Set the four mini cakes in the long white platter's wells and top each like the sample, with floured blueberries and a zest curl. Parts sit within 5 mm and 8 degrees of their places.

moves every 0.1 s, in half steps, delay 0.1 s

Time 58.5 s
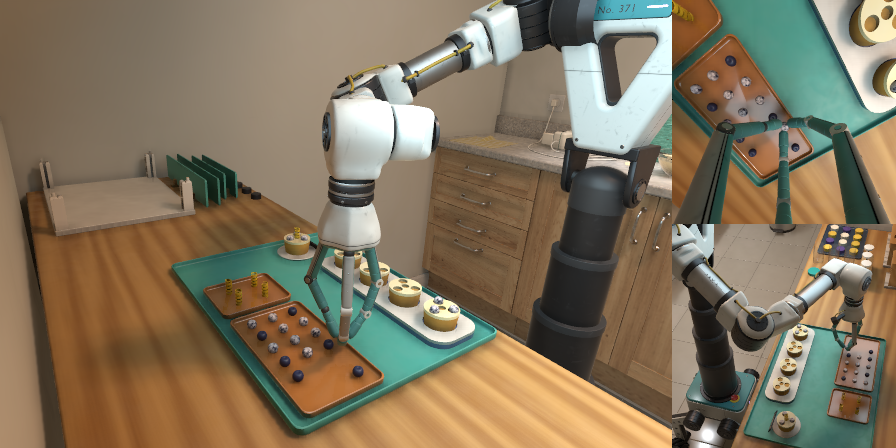C520 R508592389499600500588501452009t500490699i511506700m490505699e515519478

R576472616
R579474616
R579476616
R578478615
R570482605
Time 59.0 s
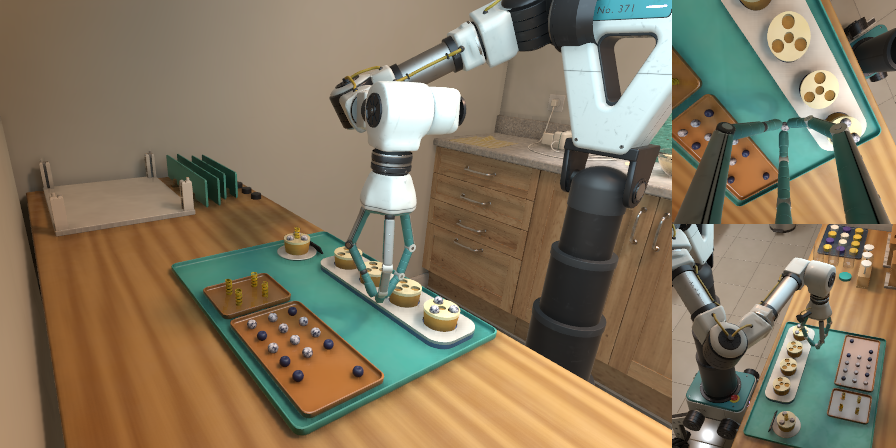C520 R523588411499600500588501452009t500490699i511506699m490505699e514521500

R562488592t500501500i493499498m507499498
R548494569
R535498549
R523500528i493498498
hold
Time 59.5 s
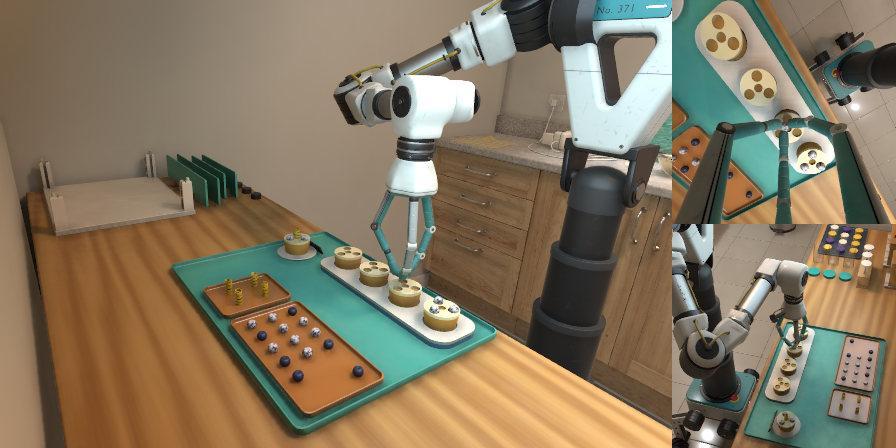C520 R534586427499600500587501452010t500490699i510506700m490505699e516520515

hold
Rt500501500
hold
hold
R500504500
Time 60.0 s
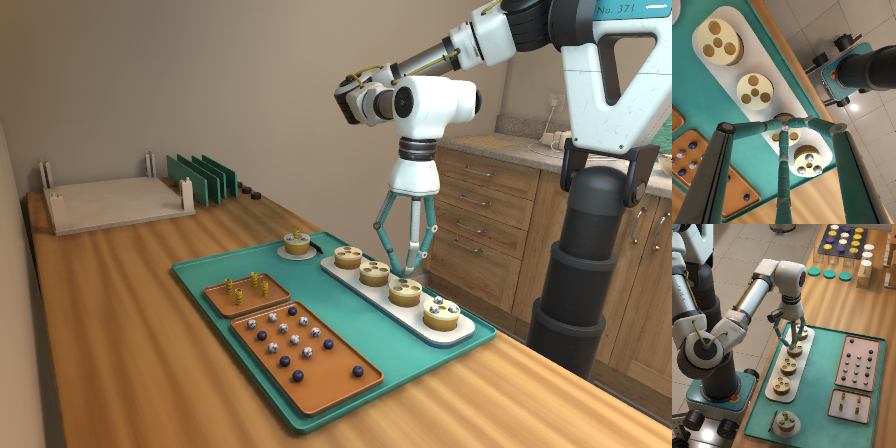C520 R535586428500600500588500452010t500490699i510506700m490505699e516520516

R499510498
R499514498
R500514500i495498499m505499499
Rt500501500i498499500m502500500
R503506500t500499500i501500500m499500500
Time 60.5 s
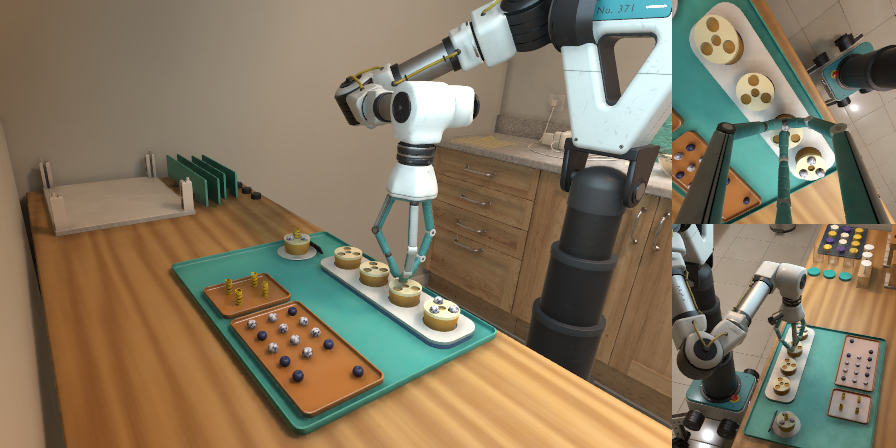C520 R534589428500600500588500452010t500490699i511506700m490506699e517520516

Rt500498500i501501500m499501500
Rt500497500i501501500m498501500
Rt500497500i502502500
Rt500497500i503502500m498502500
Ri504503500
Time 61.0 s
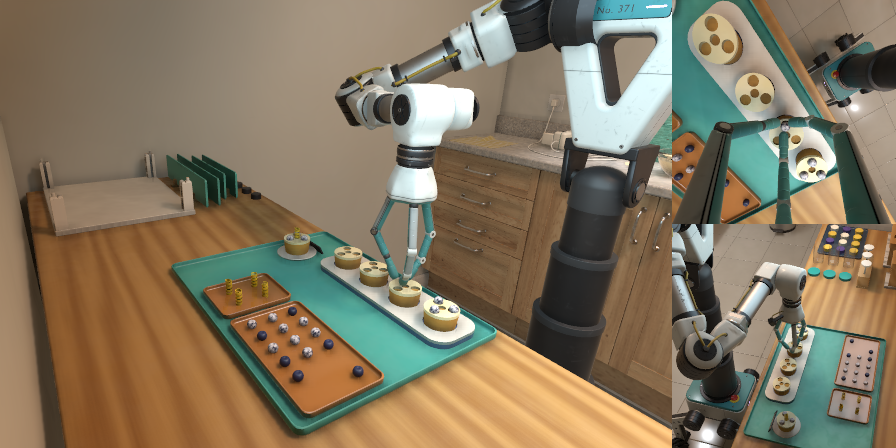C520 R534589428500600500588500452015t500486699i513508700m487507700e517521517

hold
Ri503502500m499500500
hold
hold
R498488494i500499500
R491478486497498500500i499499500
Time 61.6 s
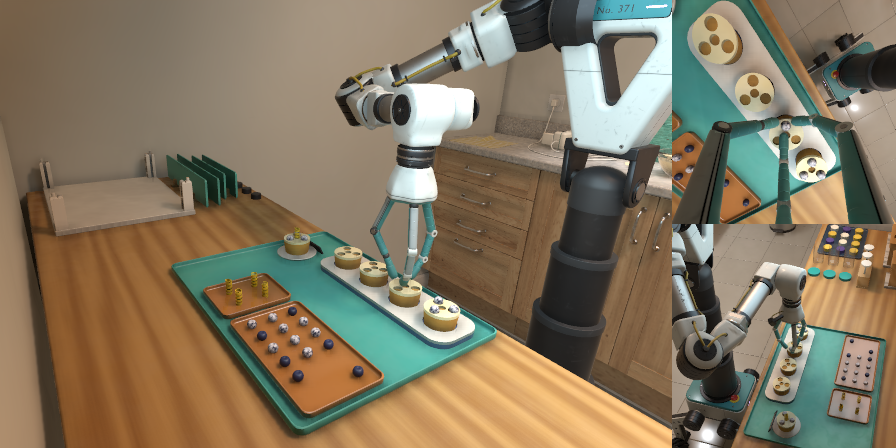C520 R534589428500600500588500452021t500485699i516510700m486508700e517521517

R471474462498492501500t500499500i498499500
R451478437500484500500i498499500
R427486410500478500500t500499500
R413494393500476500500m500501500
R405500384500474500500
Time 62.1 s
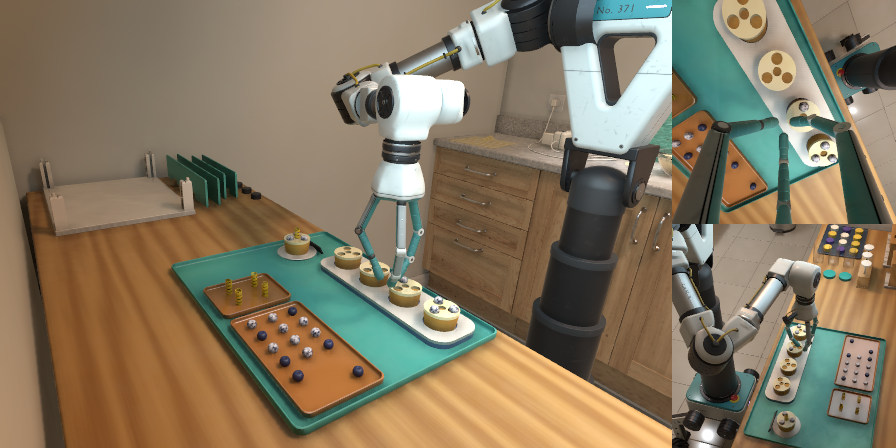C520 R527586420500600500590500457020t500484699i515509700m486508700e515519510

R404506382498474501500
R403512381498474501500
R403516383498474501500
R409522391498474501500
R420524402498476501500
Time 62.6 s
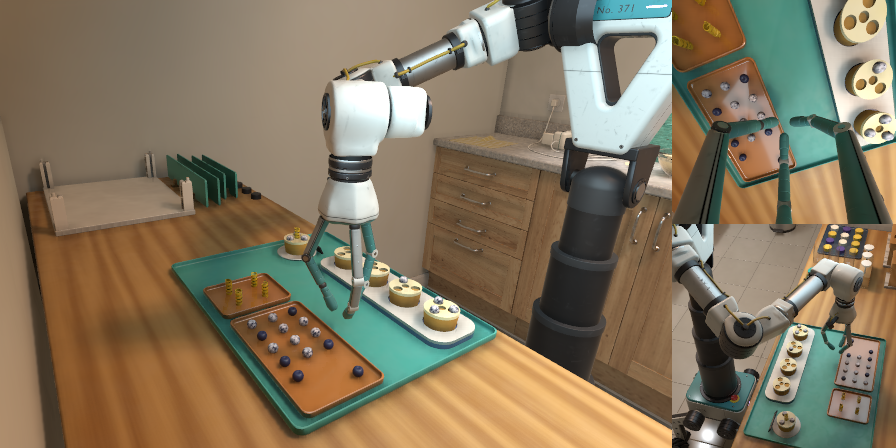C520 R505588395501600500597499476020t500484699i514509700m486508700e512517489

R441526427498478504500
R461524452498482504500
R480518475
hold
hold
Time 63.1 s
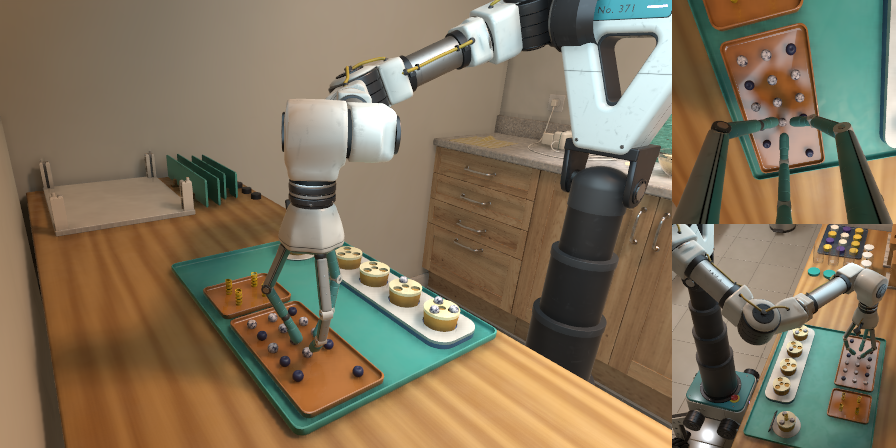C520 R495593383500600500599500488020t500484699i514509700m486508700e514515474

hold
hold
hold
R503510500
R503520500
R503522500
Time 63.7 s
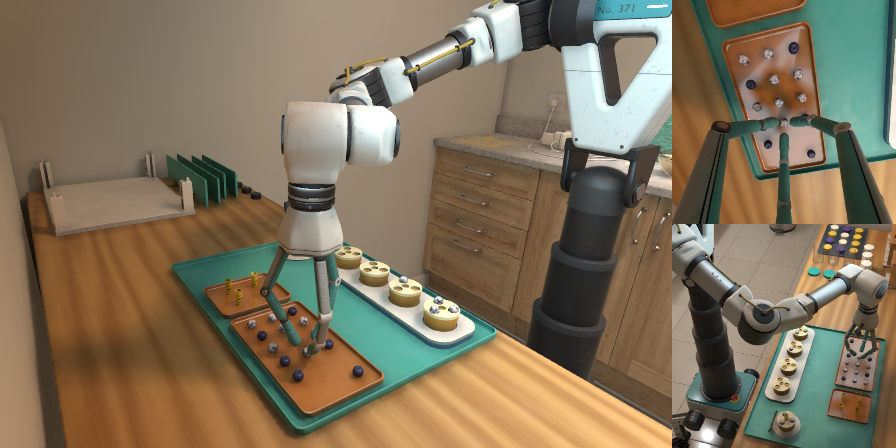C520 R494594383500600500599500488020t500484699i514509700m486508700e514516473

R502516499t500502500i497498500m503498500
R502510499t500505500i495497500m505497500
R503506500
Rt500505500i495497500m505497500
Rt500502500i497498499m503498499
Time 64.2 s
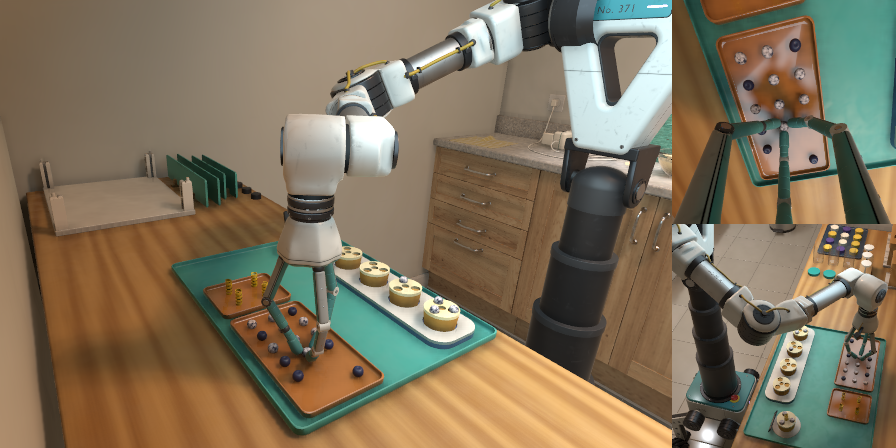C520 R494597383500600500599500488012t500488700i511506700m490506700e515517473

Rt500504498i494496497m506496497
hold
Ri495497498m505497498
hold
R503498500
R508488504
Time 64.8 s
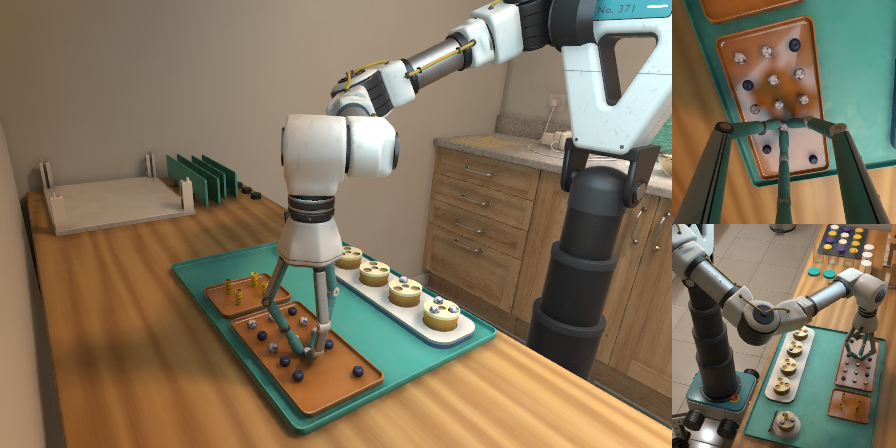C520 R494598383500600500599500488010t500488699i510506699m490506699e515517473

R514478511e490488513
R536466528
R559460550
R585460573
R600462589
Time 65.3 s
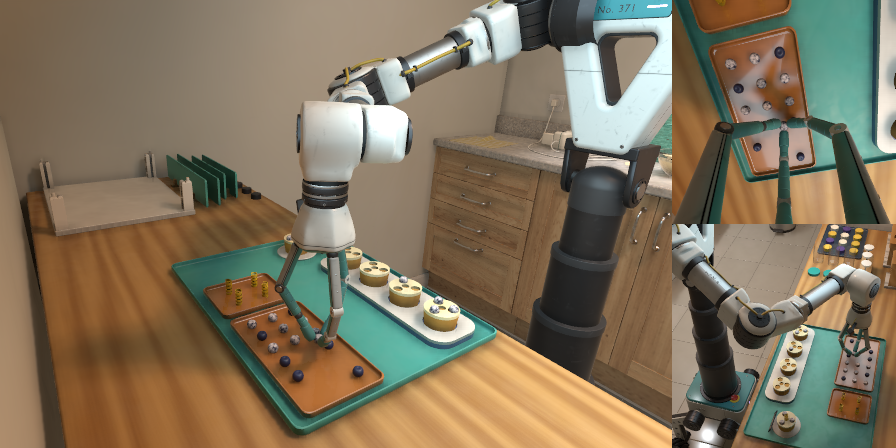C520 R500593388499600500599501488010t500488699i510506699m490506699e513516478

R611466598502500499500
R615470600
R619474602
R616478602
R611484595
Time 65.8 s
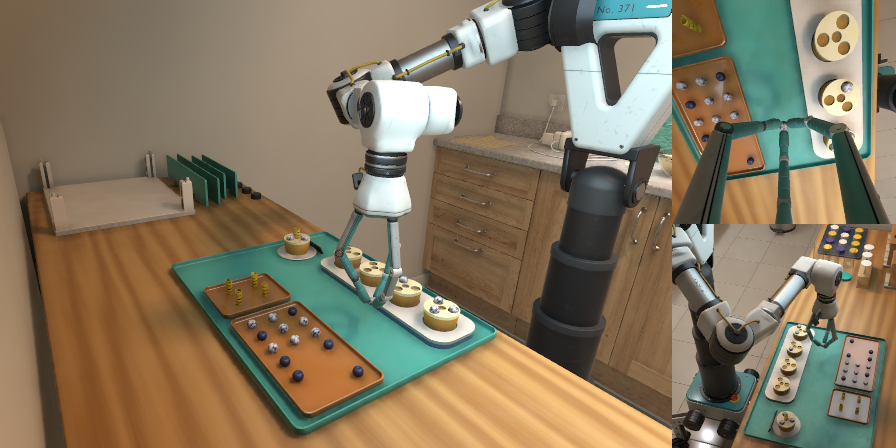C520 R522587406499600499599501488010t500488699i510506699m490506699e512518496

R598488585
R579496565
R556500547
R533502528
hold
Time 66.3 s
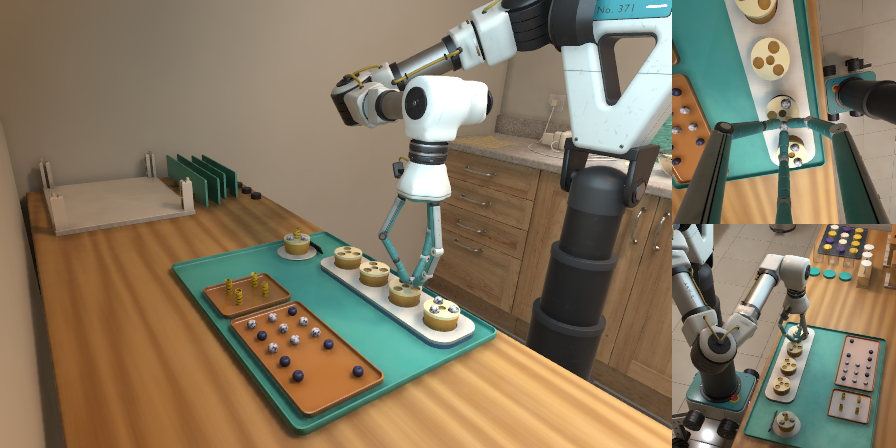C520 R537586420499600500599501488010t500488699i510506699m490506699e515520508

hold
hold
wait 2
R503504497
R505510496
R505514496
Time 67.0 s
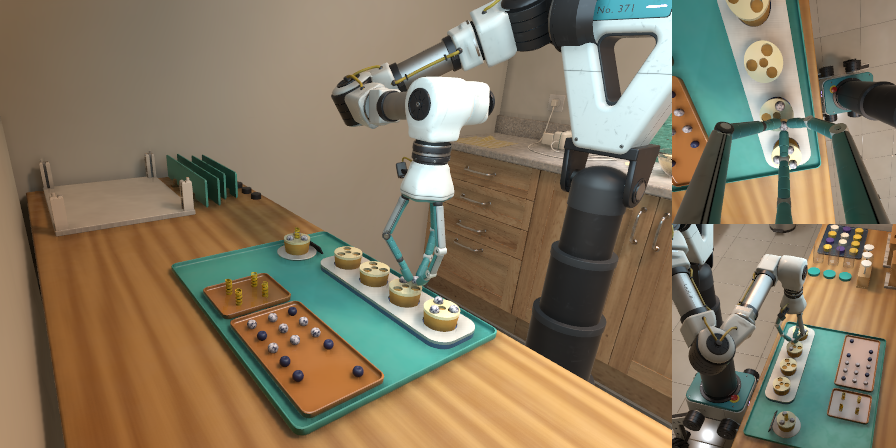C520 R539586421500600500599500488010t500488699i510506699m490506699e515520509

R504514499t500502500i496498499m504498499
Rt500501500i499499500m501499500
R503504500t500499500i501500500m499500500
Ri501501500m499501500
Rt500498500i502501500m498501500
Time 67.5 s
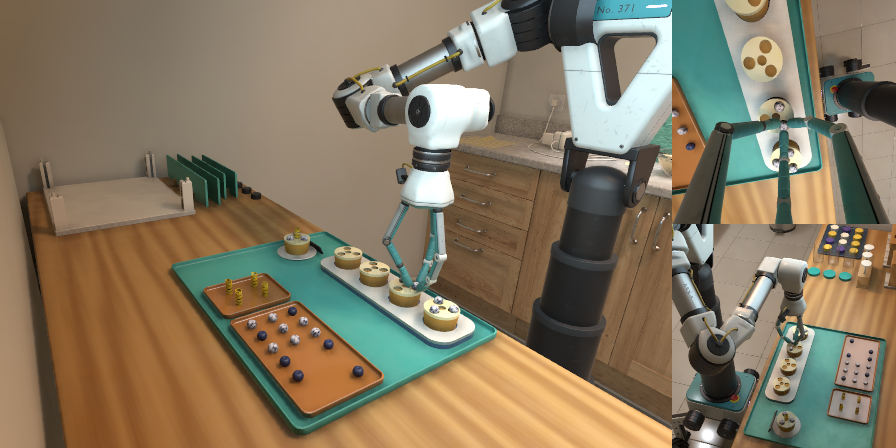C520 R539589421500600500599500489011t500487699i511506700m490506700e515521509

Rt500497500i502501500m498501500
Rt500498500i503502500m497502500
Rt500499500
Rt500499500
hold
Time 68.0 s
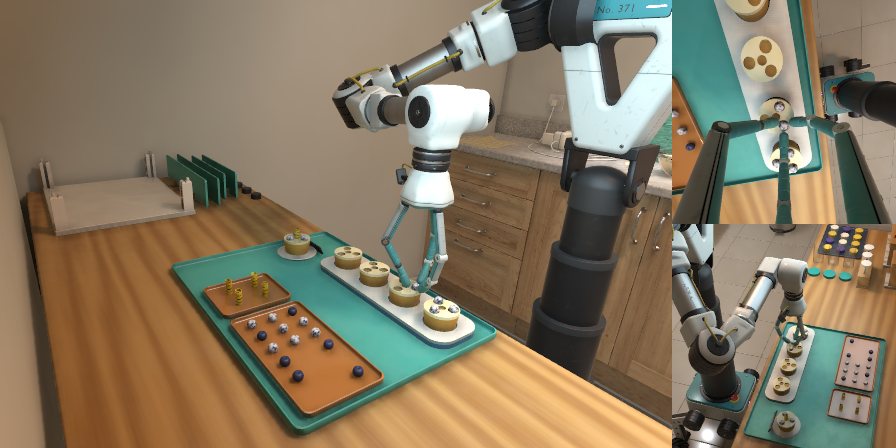C520 R539589421500600500599500488019t500484699i514508700m486508700e516521509

hold
R500490497
R494482492
R474478480500490500500
R449482466500480500500
R424490451500472500500
R404498439500470500500
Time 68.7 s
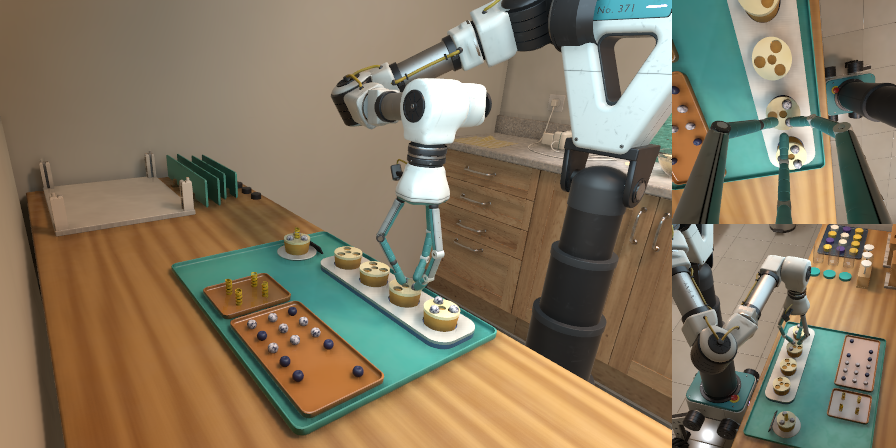C520 R536587419500600500600500492020t500484699i514508700m486508700e514519507

R393506432500468500500
R388512429500468500500
R388518429498468501500
R391520429498468501500
R400522437498468501500
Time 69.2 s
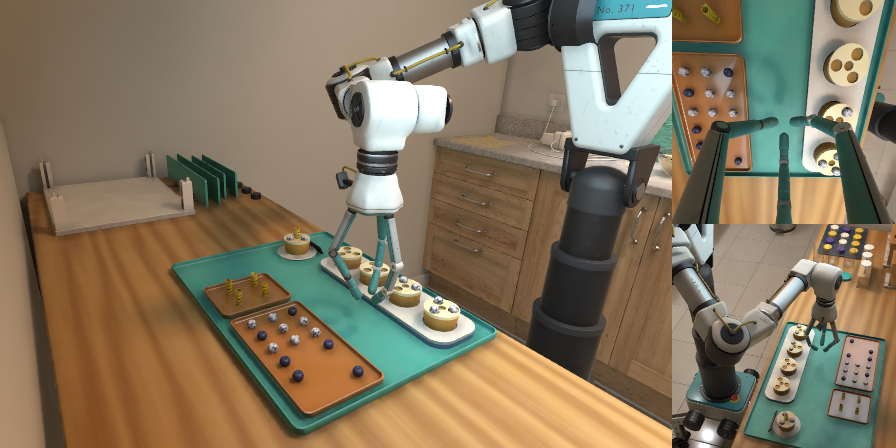C520 R515588407501600501599499514020t500483699i514509700m486508700e511515498

R413522444498468501500
R436520459498472501500
R457516473498478501500
R477510485500486503500
hold
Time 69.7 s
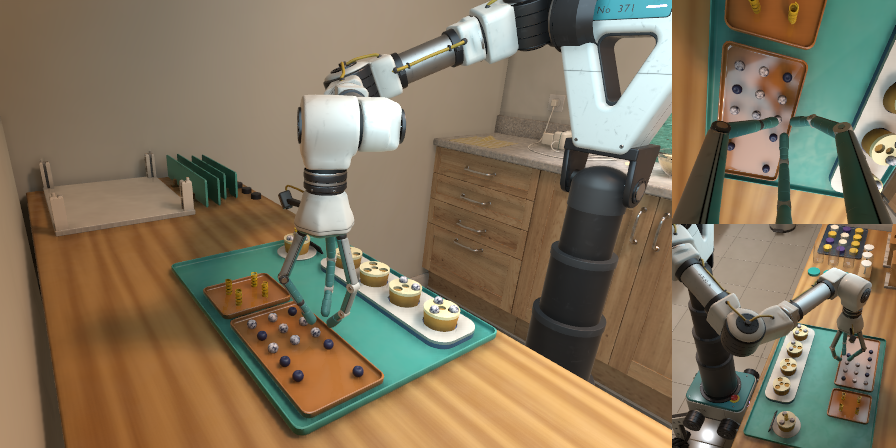C520 R498593397501600500594499533020t500483699i514508700m486508700e511514488

hold
hold
hold
R503510500
R503520500
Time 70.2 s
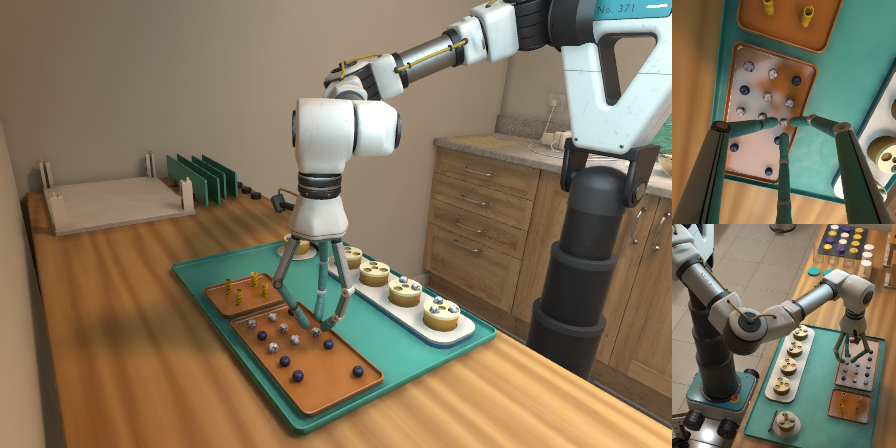C520 R497594396500600500593500536020t500483699i514509700m486508700e511513486

R503524497
R503518497t500502500i497498500m503498500
Rt500504500i495497500m505497500
R503504500t500504500
R503502500t500504501i495497500m505497500
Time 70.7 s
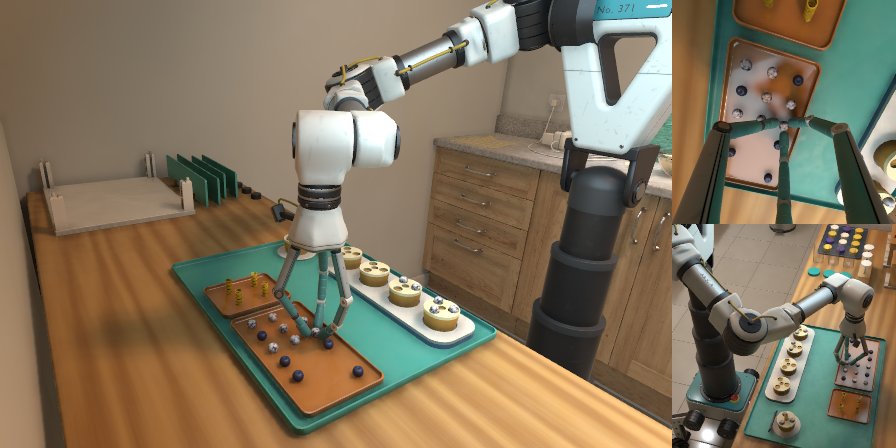C520 R497598396500600500593500536013t500486699i511507700m489506700e512515486

Rt500501500i497498499m503498499
Rt500503498i494496497m506496497
hold
Ri495497498
Rm505498498
R503496500
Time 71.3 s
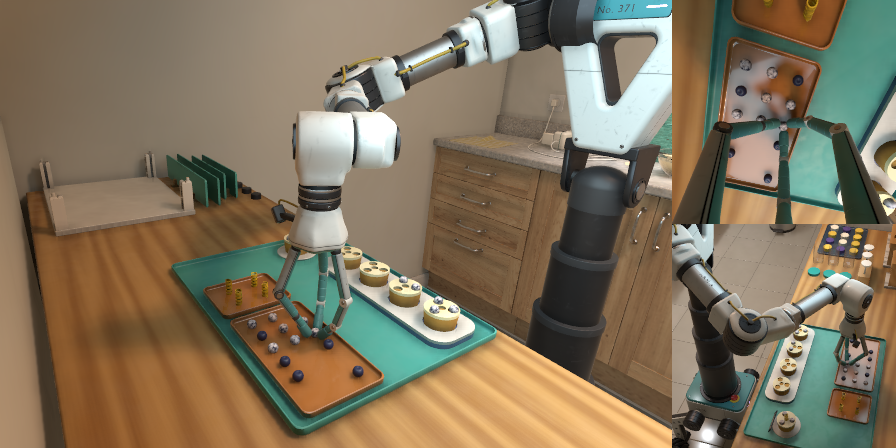C520 R497598396500600500593500536011t500487699i510505699m490505699e512515486

R505488503
R512476508
R530464522497496500500e490484532
R554456538497492500500
R581456558500490500500
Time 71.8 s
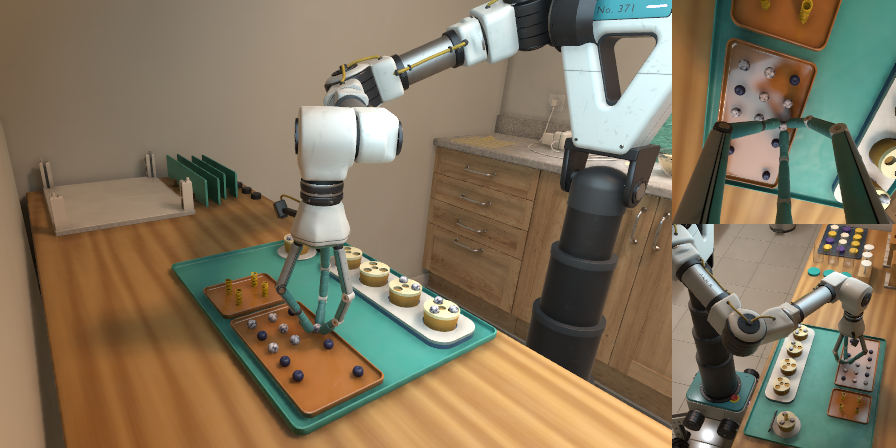C520 R498595397500600500593500536011t500487699i510505699m491506699e511514488

R601456573500490500500
R612462581502490499500
R615468584502488499500
R610476581502488499500m504497498
R599482571502488499500
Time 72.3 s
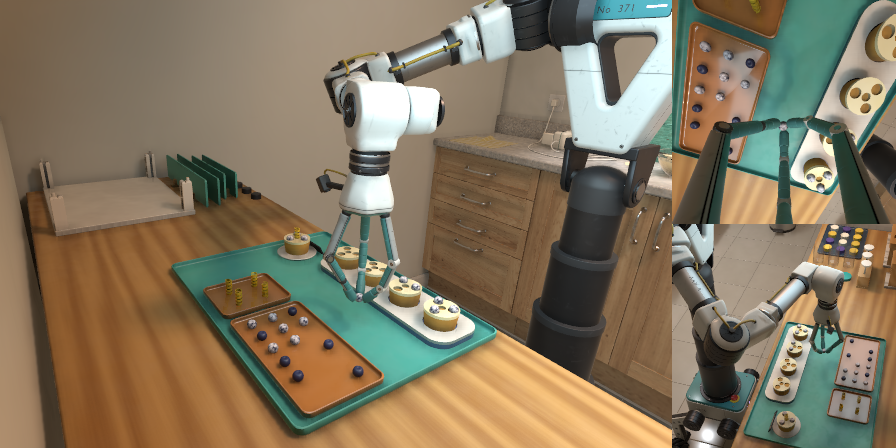C520 R516588410500600499590501543011t500487699i510505699m491506699e510513502

R578492555502490499500
R556498537502492499500
R533502522
hold
hold
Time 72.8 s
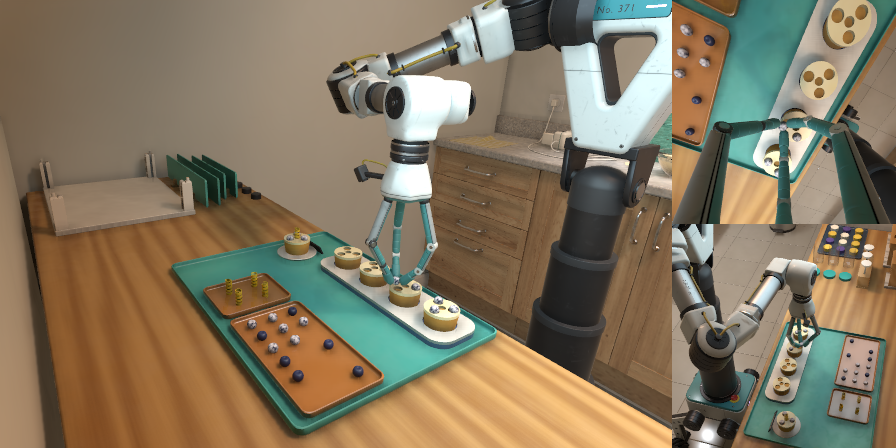C520 R531586420500600500587500548010t500487699i510505699m491505699e512513510

R503498500
hold
Rm503497499
hold
R504504499
R504510499
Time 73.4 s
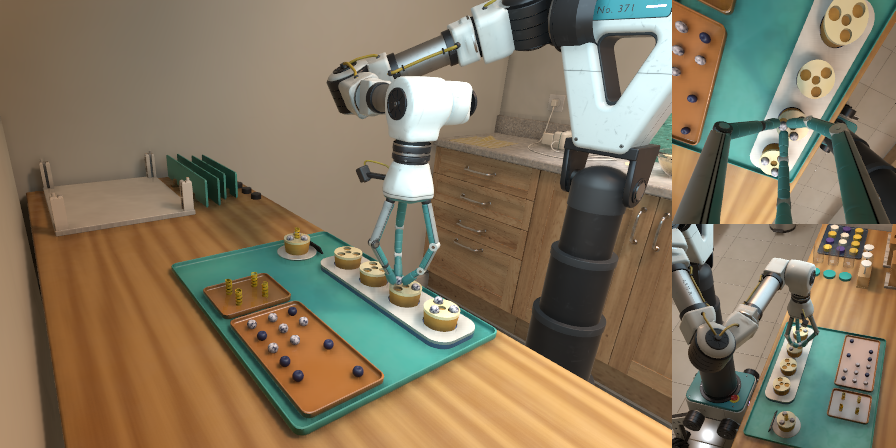C520 R531586421500600500587500549011t500487699i510505699m490505699e512513510

R504514499
R504512499i497498498m503498499
R504508499t500501500i499499500m501499500
Rt500499500i501500500m499500500
Rt500498500i501501500m499501500
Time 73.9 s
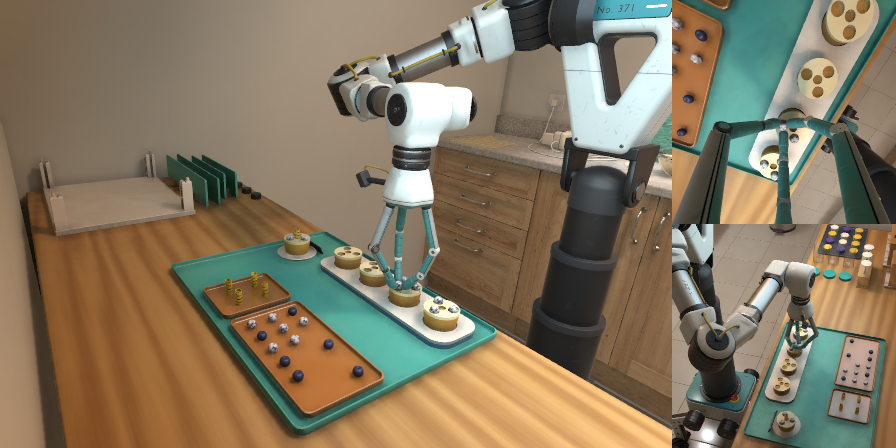C520 R532589421500600500587500549011t500487699i510506699m490505699e512515510

Rt500498500i502501500m498501500
hold
Ri503502500m497502500
hold
Ri502501500
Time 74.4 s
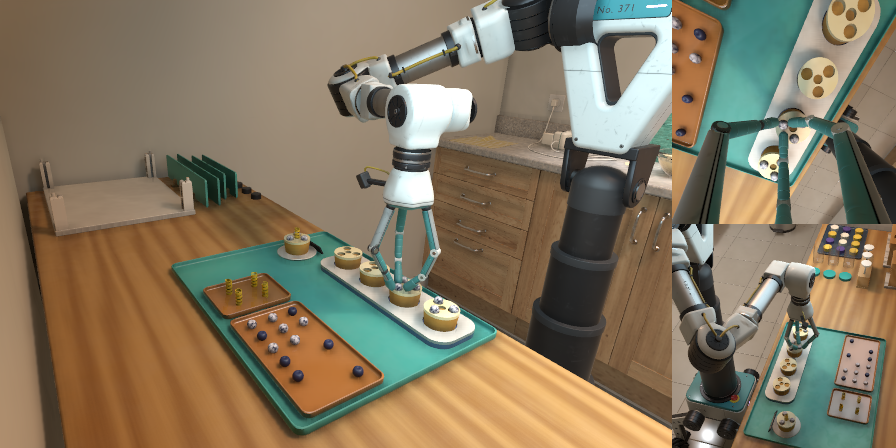C520 R532589421500600500587500549016t500484699i512507699m487507699e513515510

hold
Rt500499500
Rt500499501
hold
R502498499
R497492497
R490486490
R470486476500504500500
R447490458500508500500
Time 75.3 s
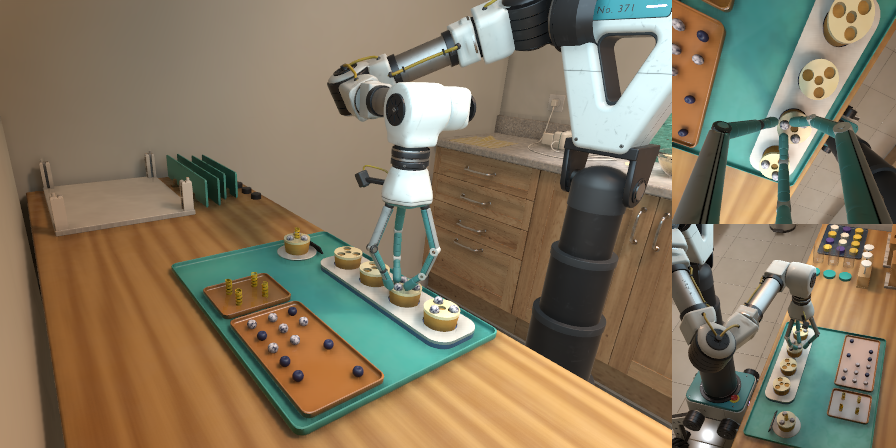C520 R531588420500600500587500549020t500483700i514508699m486508699e512514510

R422496439500512500500
R407502426501514502500
R396506420500514503500
R392508418500514503500
R392512418498514501500
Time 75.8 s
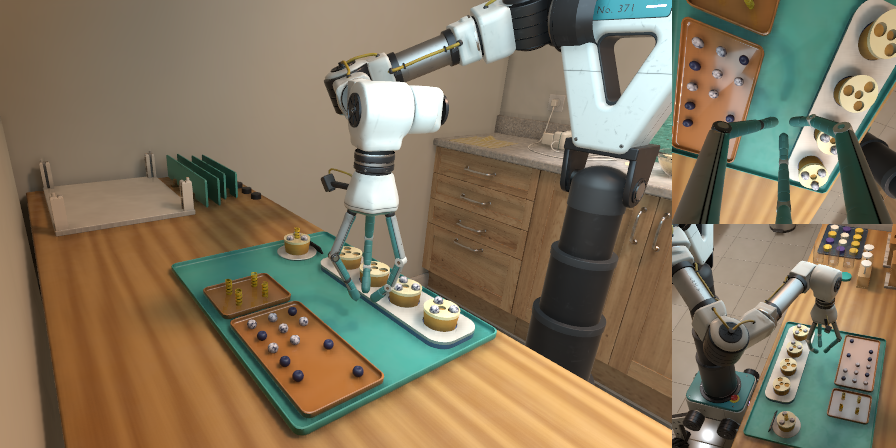C520 R514588408500600500591499542020t500483700i514508699m486508699e511513500

R393514419498514501500
R404516426498514501500
R414516436498514501500
R437516451500512503500
R457514466500510503500
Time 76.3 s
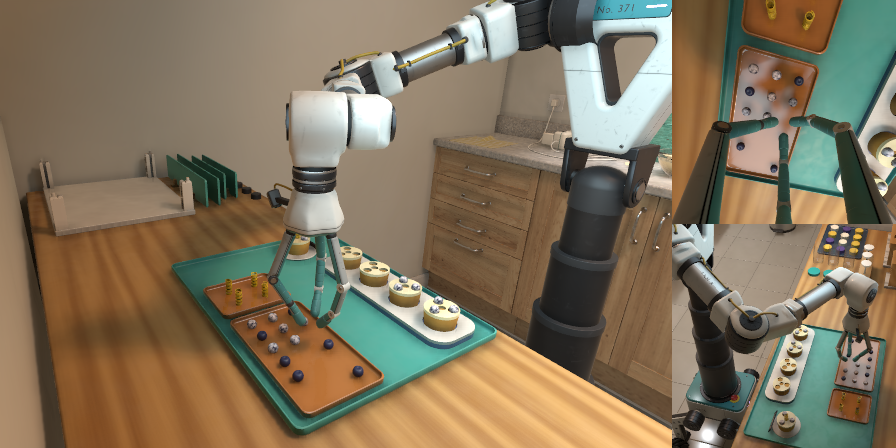C520 R494592394501600500594499533020t500483700i514508699m486508699e511512485

R478510482
hold
R499500498
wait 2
R502508499
R503518497e502502499
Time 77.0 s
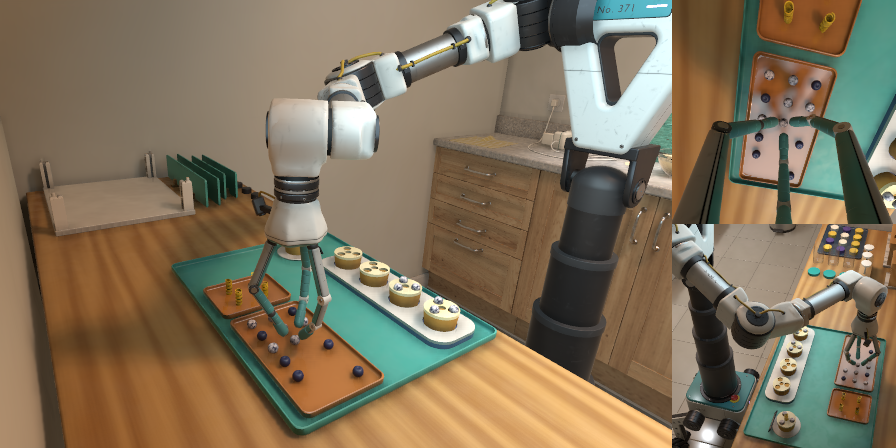C520 R489594391500600500596500530020t500483700i514508699m486508699e511513480

R503522497
R503518497t500504500i498499500m502499500
R502510499t500506500i496498500m504498500
R503506500t500506500m504498500
R503502500t500506500i496498500m504498500
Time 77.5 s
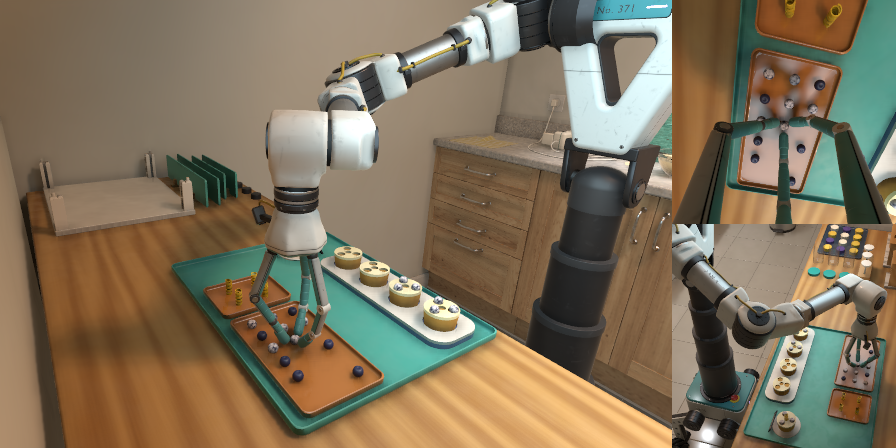C520 R489597390500600500596500530017t500486700i513507699m487507699e512513479

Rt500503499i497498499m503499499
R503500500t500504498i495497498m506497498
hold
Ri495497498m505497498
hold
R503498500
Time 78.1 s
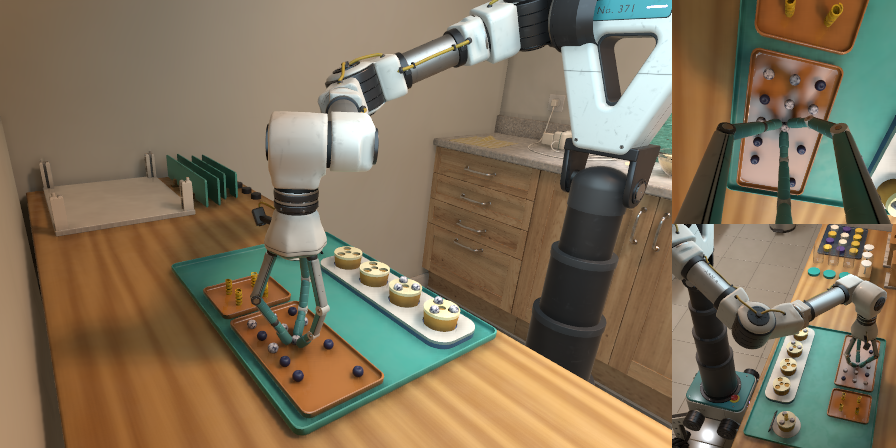C520 R489598390500600500596500530010t500490699i510506699m489506699e512514479

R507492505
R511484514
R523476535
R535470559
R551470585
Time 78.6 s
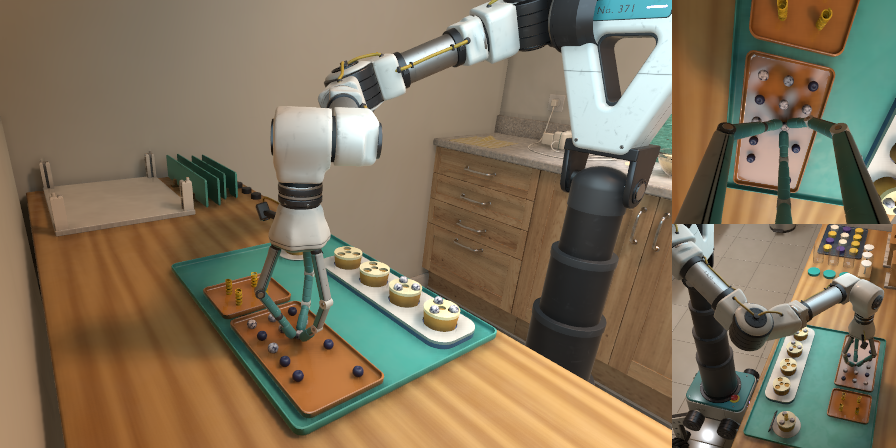C520 R491596393500600500596500530009t500490699i510506699m490506699e511513482

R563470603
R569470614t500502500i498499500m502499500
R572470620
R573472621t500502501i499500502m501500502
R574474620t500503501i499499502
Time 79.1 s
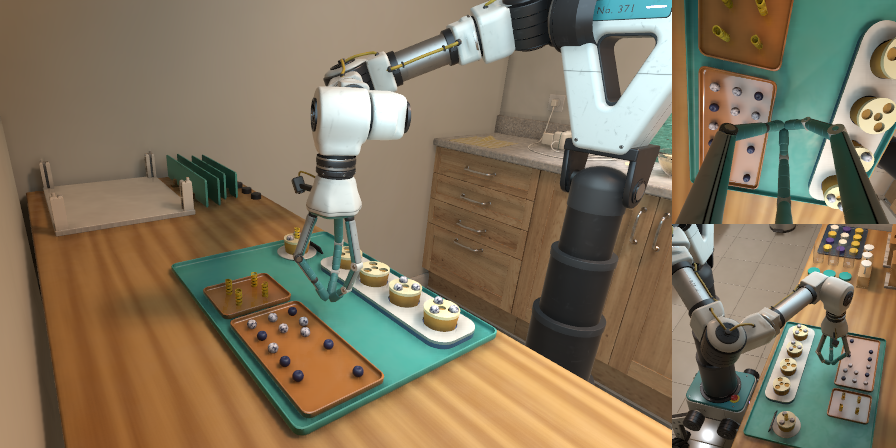C520 R503590414499600500596501530001t500493699i506504698m494504698e510512503

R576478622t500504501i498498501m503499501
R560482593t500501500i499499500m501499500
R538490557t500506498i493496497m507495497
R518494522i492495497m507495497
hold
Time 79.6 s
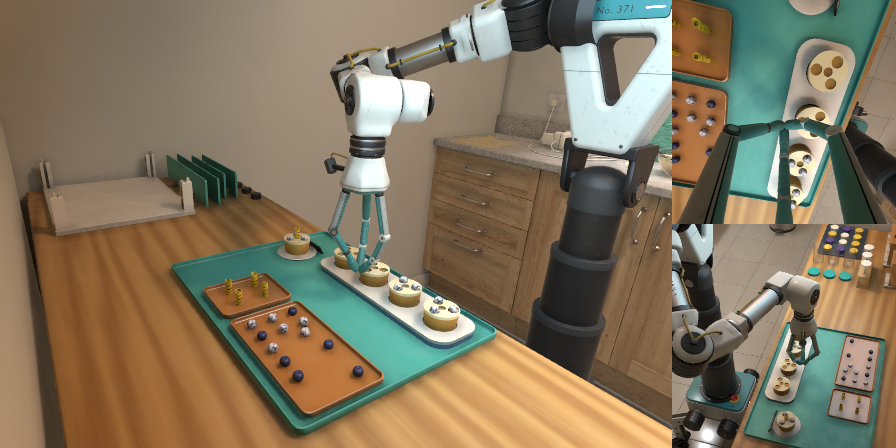C520 R515587432499600500596501530000t500495700i505504700m495503700e513509523

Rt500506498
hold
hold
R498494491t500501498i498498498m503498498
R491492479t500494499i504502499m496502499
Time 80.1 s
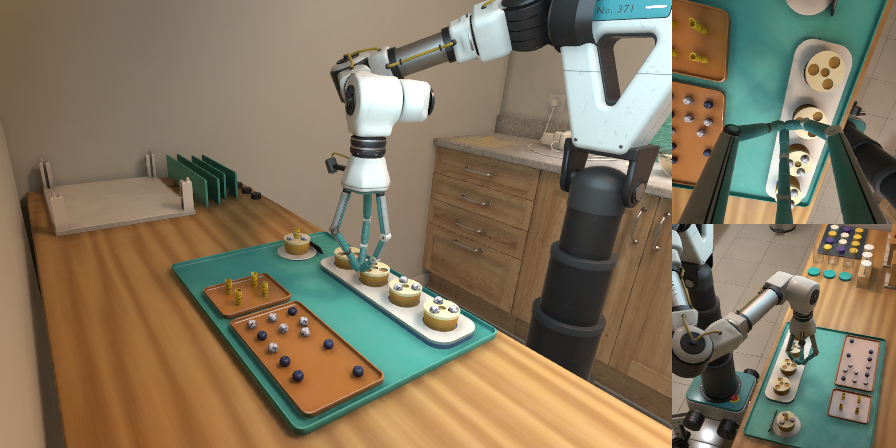C520 R515587432500600500596500530000t500495700i505503700m495503700e514509523

R477494456500504500500t500489500i509505500m491505500
R464498434500508500500t500490500
R451504411500512500500
R441510393500514500500t500498500i502501500
R437516384498514501500
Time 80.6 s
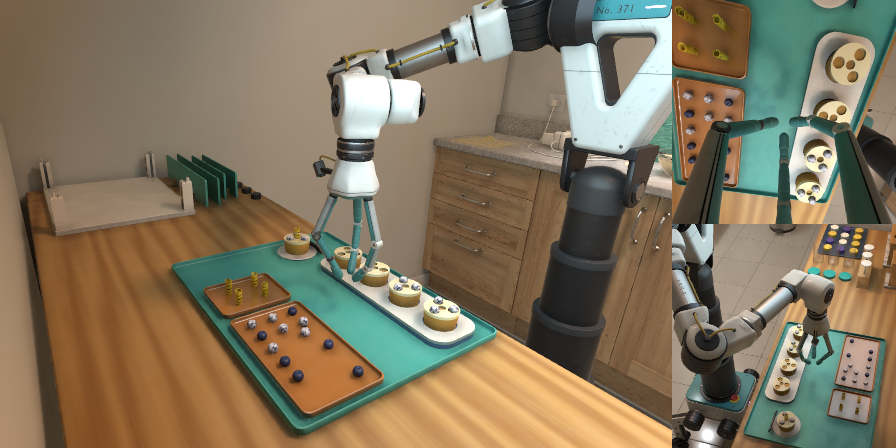C520 R508587422500600500597500526019t500484699i514508700m486508700e512510515

R434520381498514501500
R440522391498514501500
R447522404498514501500
R462520428498512501500
R475516451500510503500
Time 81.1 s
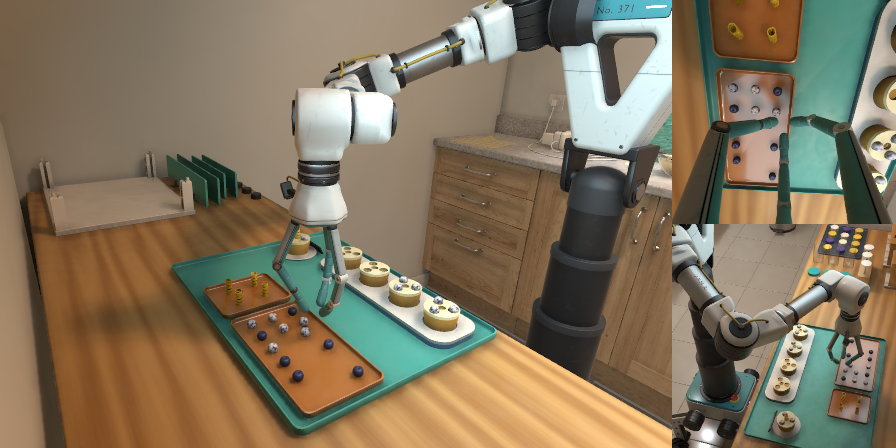C520 R496591402501600500599499517020t500483699i514508700m486508700e510513493

R489510473
R496504488
hold
hold
hold
R503510500
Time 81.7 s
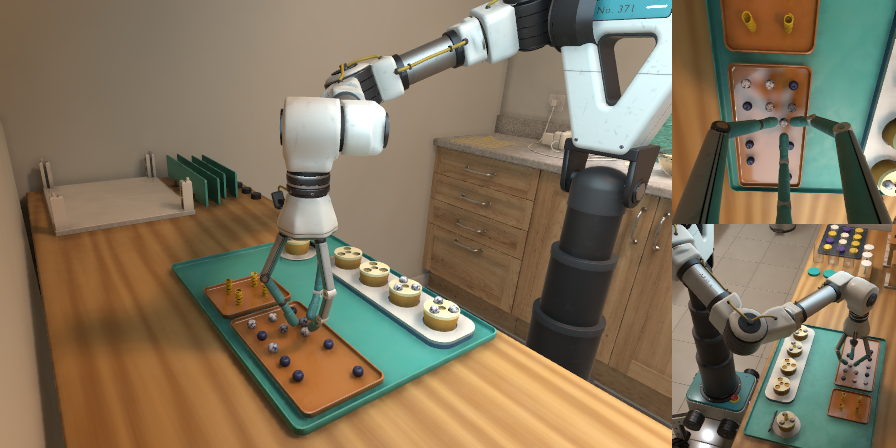C520 R493593396500600500599500513020t500483699i514508700m486508700e511514486

R503520500
R503524500
R502518499t500503500i497498500m503498500
R502510499t500505500i495497500m505497500
R504506499t500505500
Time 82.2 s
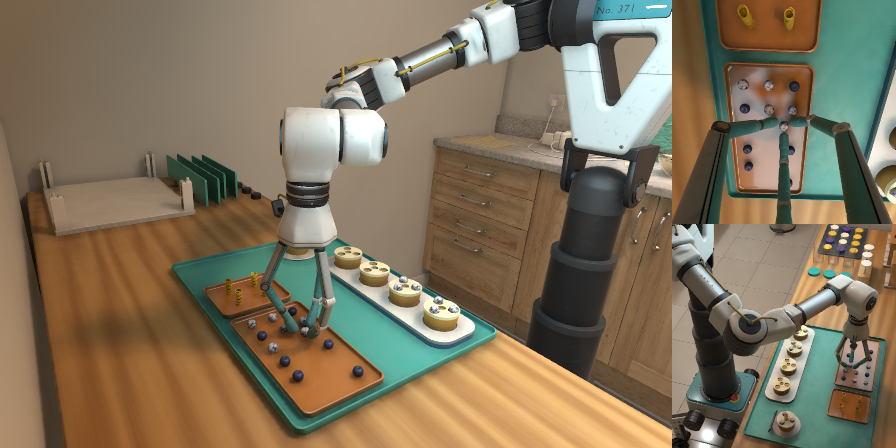C520 R492597396500600500599500513019t500484699i514508700m486508700e512516486

R504502499t500505500i495497500m505497500
Rt500502500i497498499m503498499
Rt500504498i493496497m506497497
hold
hold
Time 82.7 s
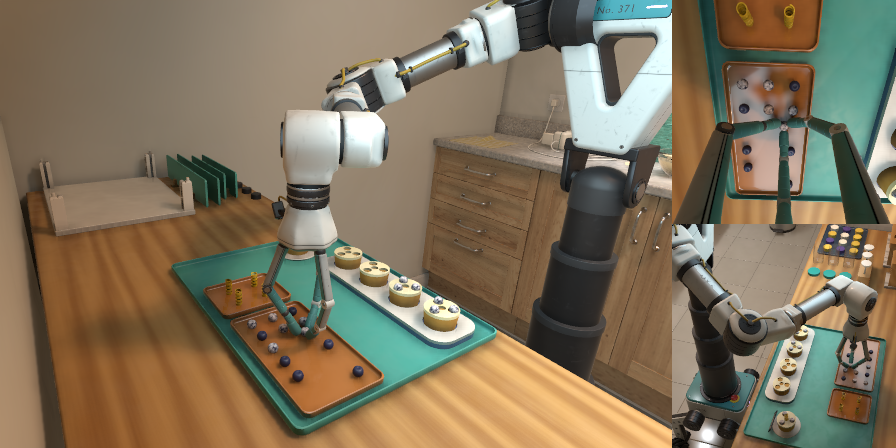C520 R493598396500600500599500513011t500488699i510506700m490506699e512516485

Ri494497498
R503496500
R505490506
R511482517
R524472539
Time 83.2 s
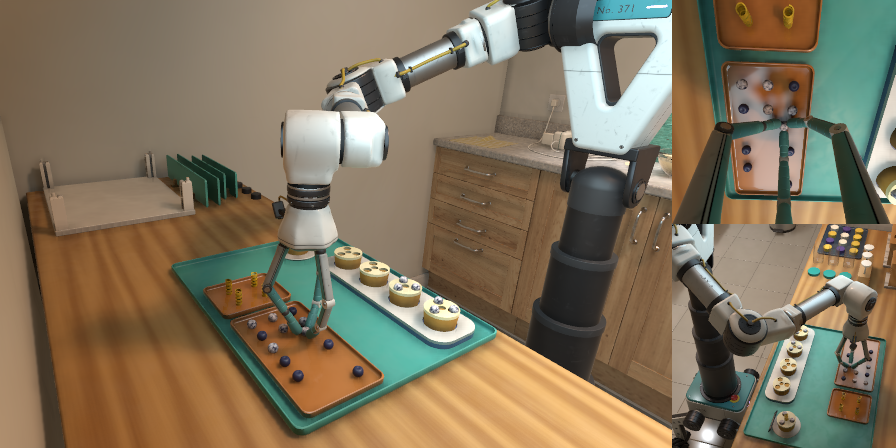C520 R493597396500600500599500513010t500488699i510506700m490506699e512516486

R540468565
R557466593
R568466612e495482617
R574468623
R578468627
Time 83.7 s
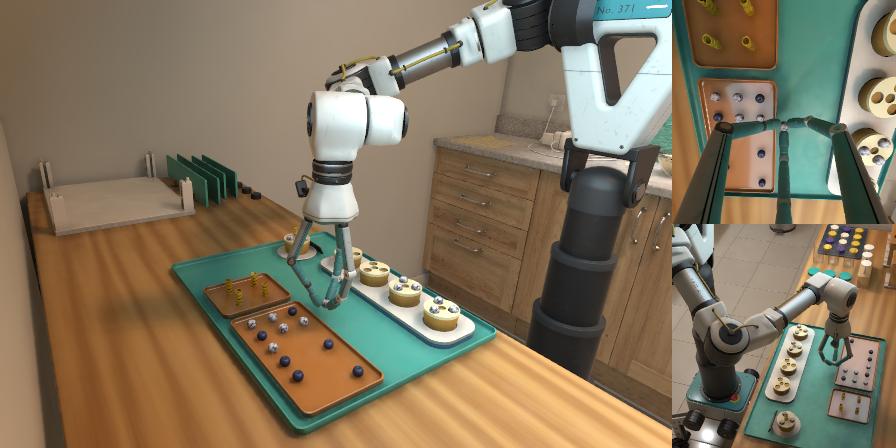C520 R502592411499600500599501513010t500488699i510506700m490506699e511515500

R579470629
R578474627
R573478618
R566484606
R553490581
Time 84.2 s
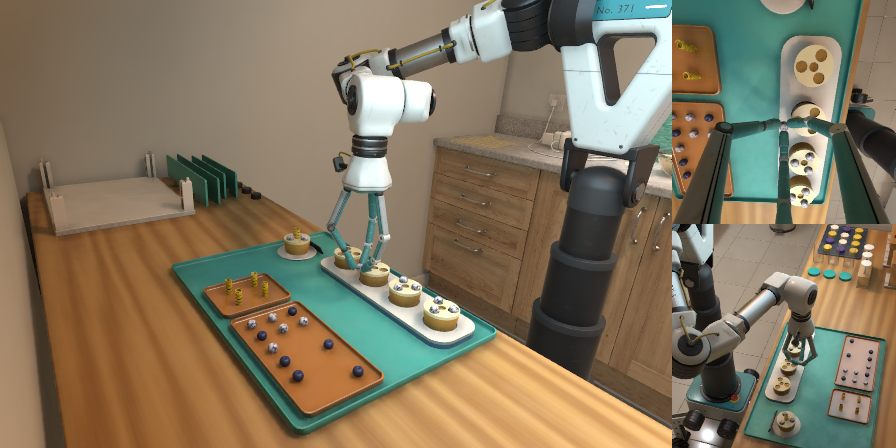C520 R517587435499600499599501513010t500488699i510506700m490506699e514510525

R537496558
R522500531
R513500516
hold
hold
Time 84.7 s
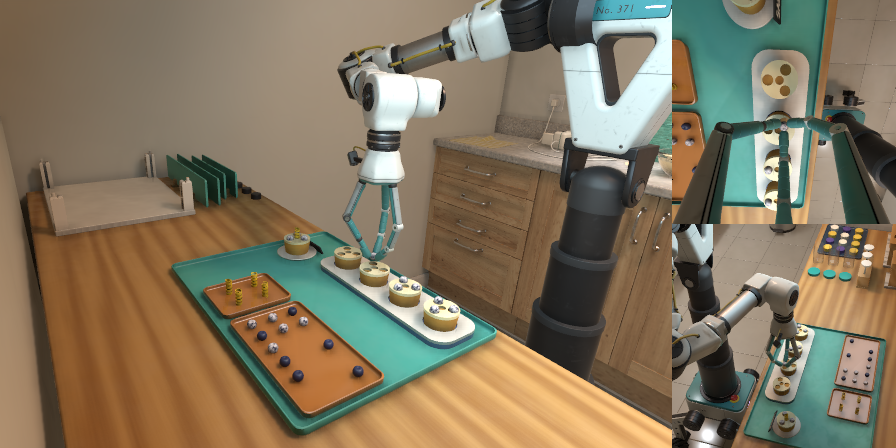C520 R523586445499600500599501513010t500488699i510506700m490506699e518507535

hold
hold
R503504497
R502510496
R502514496
R502512499t500502500i495497498m504499499
